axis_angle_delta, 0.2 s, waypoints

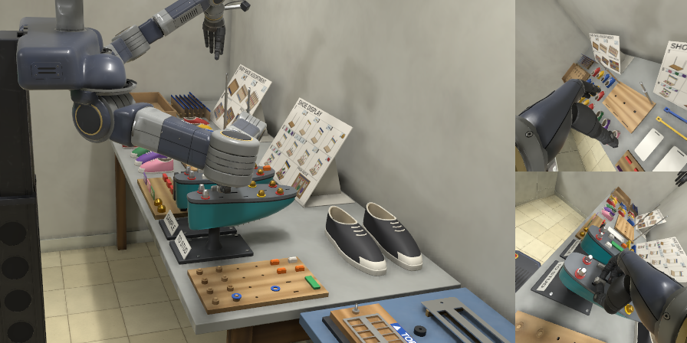R 392 -32 170, -2 5 -100, 0 100 5, 1, tips 18 34 107, 19 56 108, 7 44 70, -9 40 63, -21 40 57. L 539 559 429, -1 0 -100, -34 -94 0, 96, tips 15 12 123, 21 -106 124, 4 -106 125, -13 -107 122, -28 -104 102. Base. Camera -43 -1451 753, 33 88 -33, 94 -33 6

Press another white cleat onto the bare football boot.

right position: -0.1 0.0 -1.0; rotation: -0.59 0.81 -0.02 0.9; gripper: 0.0; thumb: 0.0 0.2 -0.1; index: 0.0 -0.2 -0.1; middle: 0.0 0.0 0.0; ring: 0.0 0.0 0.0; little: 0.0 0.0 0.0
left position: 0.0 0.0 0.0; rotation: -0.59 -0.28 -0.76 0.1
base: 0.0 0.0 0.0
